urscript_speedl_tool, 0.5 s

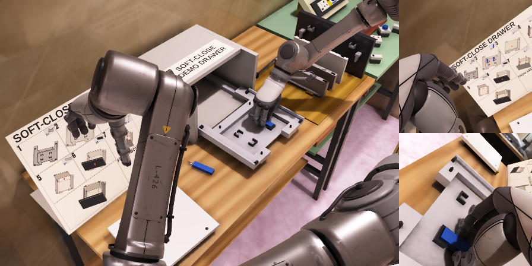R 215 934 984, -8 100 2, -67 -4 -74, 17, tips 16 33 134, 26 66 135, 7 66 136, -11 47 60. L -174 549 520, 0 100 0, 74 0 -67, 104, tips 9 10 133, 25 -112 135, 7 -113 135, -11 -113 131. Base. Camera 976, 0 71 70, 100 0 0

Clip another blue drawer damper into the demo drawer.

speedl(in_tool([-0.003, 0.002, -0.032, 0.00, 0.00, 0.00]), a=5) # right
rq_move(179) # right
set_thumb([-0.003, -0.012, 0.000]) # right
set_index([0.001, 0.016, -0.001]) # right
set_middle([0.001, 0.018, -0.001]) # right
set_ring([0.000, -0.005, 0.017]) # right
speedl(in_tool([0.001, 0.000, 0.000, 0.00, 0.00, 0.00]), a=5) # left
rq_move(0) # left
set_thumb([0.000, 0.000, 0.000]) # left
set_index([0.000, 0.000, 0.000]) # left
set_middle([0.000, 0.000, 0.000]) # left
set_ring([0.000, 0.000, 0.000]) # left
set_base([0.000, 0.000, 0.000])
